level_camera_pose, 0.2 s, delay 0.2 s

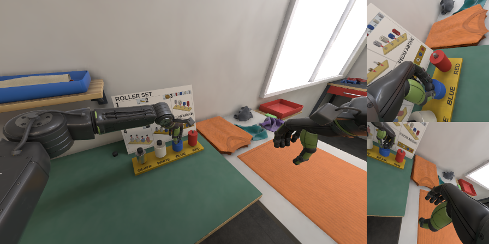R 300 264 267, 0 100 -1, -8 1 100, 49, tips 14 15 124, 21 79 125, 4 79 125, -13 80 122, -28 81 110. L -29 405 495, 0 100 1, -31 1 -95, 20, tips 16 -28 124, 22 -62 125, 4 -63 125, -13 -56 122, -28 -58 109. Base. Head 0 32. Camera 495, 0 52 85, 100 0 0
R575566317500600499492501600049t500500500i500500500m500500500r500500500l500500500 L493601374500600501469501405020t500500500i500500500m500500500r500500500l500500500 B500500500 E500500

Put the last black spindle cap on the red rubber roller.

R575566317500600499492501600050 L492601374500600501469500405034t500505500i499492500m500491500r500485500l500485500 E501500
